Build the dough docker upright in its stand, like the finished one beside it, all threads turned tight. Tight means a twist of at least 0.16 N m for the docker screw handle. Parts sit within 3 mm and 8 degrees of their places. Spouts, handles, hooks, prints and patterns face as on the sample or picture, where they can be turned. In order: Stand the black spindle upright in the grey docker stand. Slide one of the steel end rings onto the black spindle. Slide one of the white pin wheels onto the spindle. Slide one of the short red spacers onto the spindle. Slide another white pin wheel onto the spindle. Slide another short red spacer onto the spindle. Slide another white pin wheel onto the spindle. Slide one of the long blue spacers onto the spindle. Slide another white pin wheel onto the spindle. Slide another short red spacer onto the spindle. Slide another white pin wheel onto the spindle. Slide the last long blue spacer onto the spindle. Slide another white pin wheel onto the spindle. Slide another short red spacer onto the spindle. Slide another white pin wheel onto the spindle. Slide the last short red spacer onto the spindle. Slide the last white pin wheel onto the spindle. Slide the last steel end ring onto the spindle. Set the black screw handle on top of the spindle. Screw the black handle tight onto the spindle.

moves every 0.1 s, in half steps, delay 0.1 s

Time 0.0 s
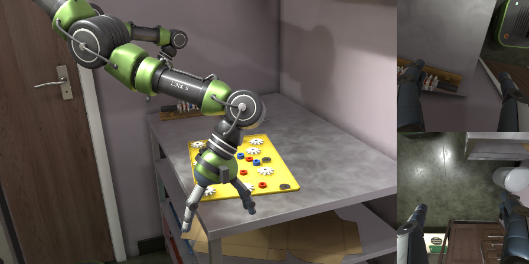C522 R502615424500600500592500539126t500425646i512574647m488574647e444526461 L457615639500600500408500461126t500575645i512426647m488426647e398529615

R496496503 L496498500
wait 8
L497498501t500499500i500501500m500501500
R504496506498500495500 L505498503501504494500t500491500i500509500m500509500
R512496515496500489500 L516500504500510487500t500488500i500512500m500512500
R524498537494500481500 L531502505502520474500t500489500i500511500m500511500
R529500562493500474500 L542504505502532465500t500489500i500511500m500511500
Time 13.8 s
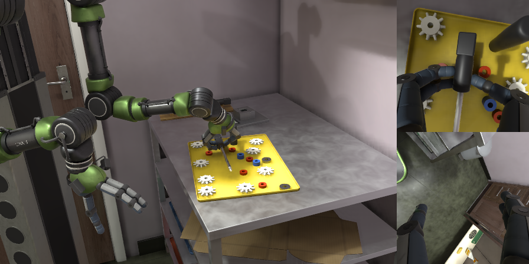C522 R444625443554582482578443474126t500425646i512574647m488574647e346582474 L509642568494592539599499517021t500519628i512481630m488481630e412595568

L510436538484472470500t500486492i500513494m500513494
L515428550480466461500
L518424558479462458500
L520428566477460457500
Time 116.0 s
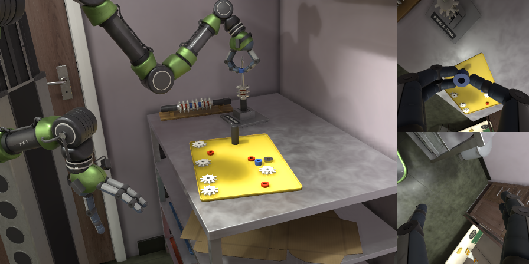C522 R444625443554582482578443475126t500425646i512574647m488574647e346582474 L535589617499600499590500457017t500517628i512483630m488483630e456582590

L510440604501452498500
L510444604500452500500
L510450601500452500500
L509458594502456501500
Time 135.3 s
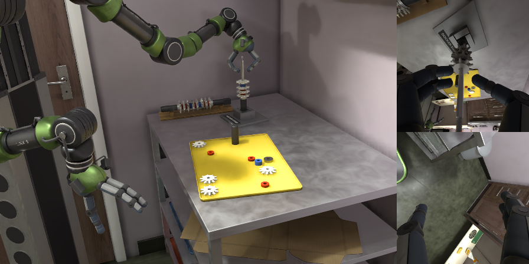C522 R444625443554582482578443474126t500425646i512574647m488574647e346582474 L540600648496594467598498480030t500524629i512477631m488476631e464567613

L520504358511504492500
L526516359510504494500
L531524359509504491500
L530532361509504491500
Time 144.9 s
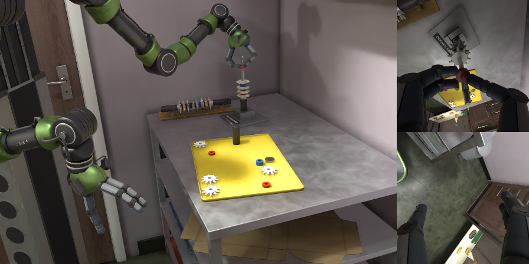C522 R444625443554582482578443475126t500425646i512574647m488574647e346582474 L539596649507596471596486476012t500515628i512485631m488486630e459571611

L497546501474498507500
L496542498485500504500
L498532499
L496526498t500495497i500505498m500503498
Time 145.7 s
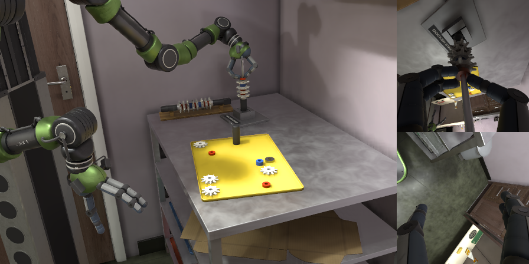C522 R444625443554582482578443475126t500425646i512574647m488574647e346582474 L538606649504592460596486477013t500515628i512484630m488486630e460569614

Lt500505500i500495500m500495500
L496496498t500506501i500494500m500493500
Lt500505501
Lt500504501
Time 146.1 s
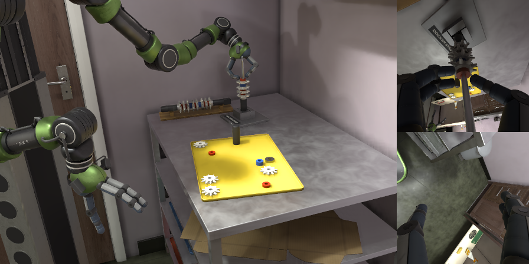C522 R444625443554582482578443475126t500425646i512574647m488574647e346582474 L538606649504592460596486477024t500521628i512479631m488480630e460569614

L498492499m500498501
L497480501
L503470513t500509501i500492500m500492501
L508466533t500511502i500490502m500490502
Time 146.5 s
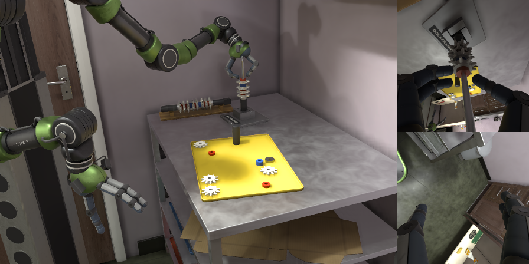C522 R444625443554582482578443475126t500425646i512574647m488574647e346582474 L538604650504592460596486477032t500525629i512476631m488476631e460569614

L512466551
L516470562
L512474551
L504478527502502501500i500499500
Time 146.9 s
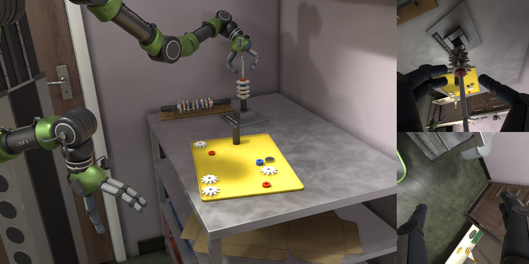C522 R444625443554582482578443475126t500425646i512574647m488574647e346582474 L541599657504592460596486477049t500534631i512468633m488468632e463563619

L492476494503506499500
L480472461505510498500
L466466429506516496500
L454466401509522496500
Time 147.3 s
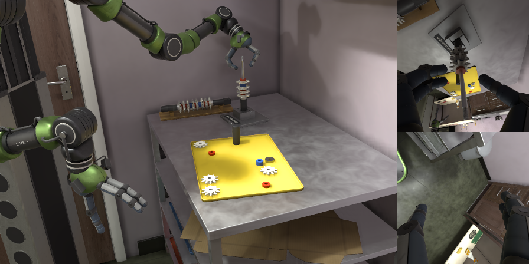C522 R444625443554582482578443475126t500425646i512574647m488574647e346582474 L539595655503592462595486473050t500534631i512467633m488467633e463563619

L445474383509526496500
L439488373509528496500
L436506369508528497500
L436520369508528497500
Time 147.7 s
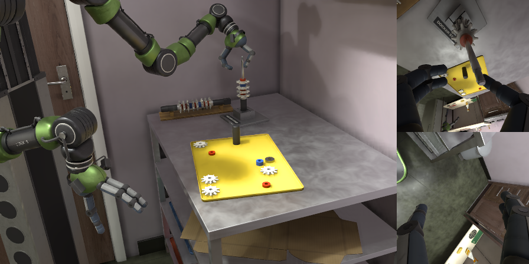C522 R444625443554582482578443475126t500425646i512574647m488574647e346582474 L530593636500594467590485459050t500534631i512467633m488467633e456575607

L435534371508528497500
L437542372509528496500
L438550375509530496500
L439554377509530496500
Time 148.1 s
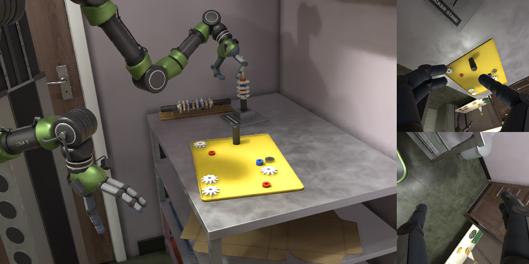C522 R444625443554582482578443475126t500425646i512574647m488574647e346582473 L521599616498596473582486444050t500534631i512467633m488467633e447586593

L442558379509528496500
L444562380507528495500
L446564381507528495500
L446566381509528496500
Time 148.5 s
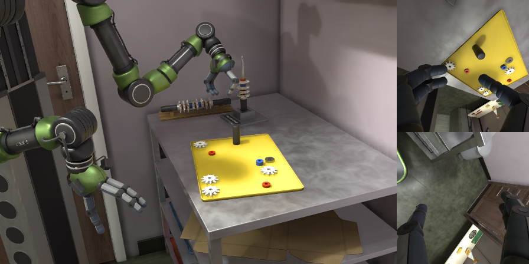C522 R444625443554582482578443475126t500425646i512574647m488574647e346582473 L513608599497597478573487433050t500534631i512467633m488467633e437591582

L448566382509528496500
L450566381509528496500
L453568380509528496500
L456568379509528496500
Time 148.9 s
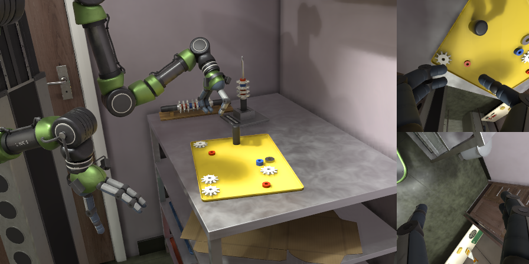C522 R444625443554582482578443474126t500425646i512574647m488574647e346582473 L505619580496599484561489422050t500534631i512467633m488467633e424594572

L459566376509528496500
L462564376509528496500
L468562372507528495500
L474560370507528495500
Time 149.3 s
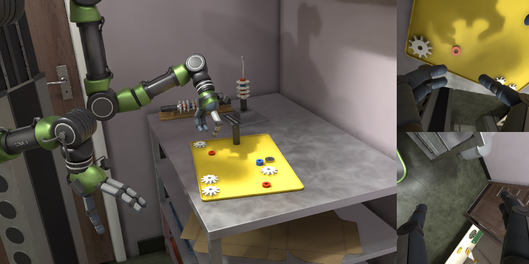C522 R444625443554582482578443474126t500425646i512574647m488574647e346582473 L498631558496599491546494412050t500534631i512467633m488467633e409594567

L483556368508528493500
L493552367508528493500
L501544369507526495500
L509536375507524495500
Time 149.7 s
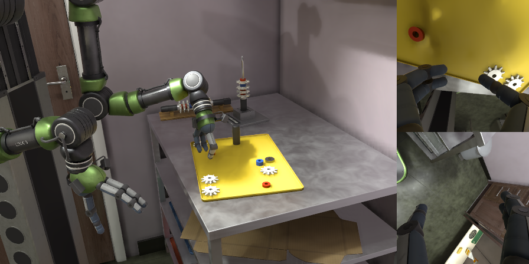C522 R444625443554582482578443474126t500425646i512574647m488574647e346582473 L497640537498600497532497405050t500534631i512467633m488467633e407594569

L513528394506520496500
L513518421504516497500
L507510450
L504504475
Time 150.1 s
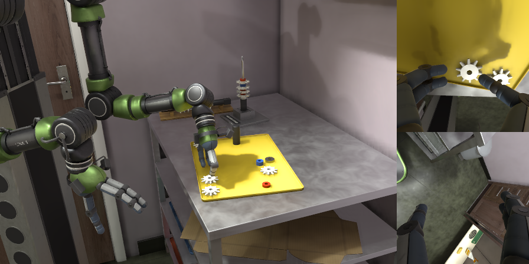C522 R444625443554582482578443474126t500425646i512574647m488574647e346582473 L498643523499600500523500403050t500534631i512467633m488467633e413595568

hold
hold
L500498500501500498500
hold
hold
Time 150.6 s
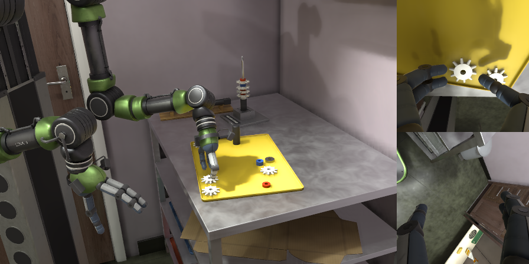C522 R444625443554582482578443474126t500425646i512574647m488574647e346582474 L499644521500600500522500402050t500534631i512467633m488467633e414595568

L498500499
L498502499
L499508502
L499518502
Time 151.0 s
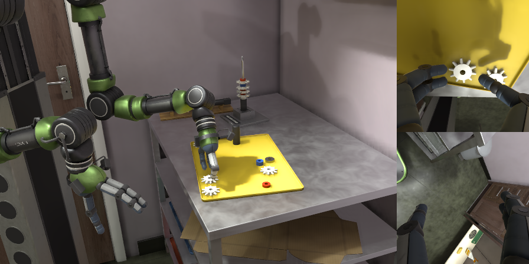C522 R444625443554582482578443474126t500425646i512574647m488574647e346582474 L499644521500600500522500402050t500534631i512467633m488467633e414595568

L499524502
L499526502
L499524502
L499522502
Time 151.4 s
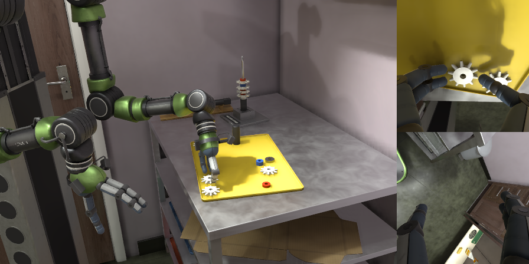C522 R444625443554582482578443474126t500425646i512574647m488574647e346582474 L499648521500600500522500402050t500534631i512467633m488467633e414595568

L500516500t500497499i500502499m500501499
L500510500i500503498m500503498
L500506500t500488499i500511498m500511498
Li500511499m500511499
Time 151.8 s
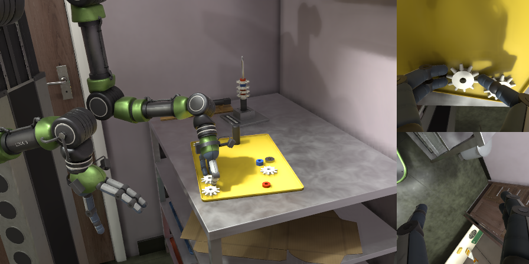C522 R444625443554582482578443474126t500425646i512574647m488574647e346582474 L499650521500600500522500402046t500532630i512469631m488469631e414595568

Lt500488500i500512500m500512500
Lt500500499i500500499m500499499
Lt500498497i500501498m500499498
hold
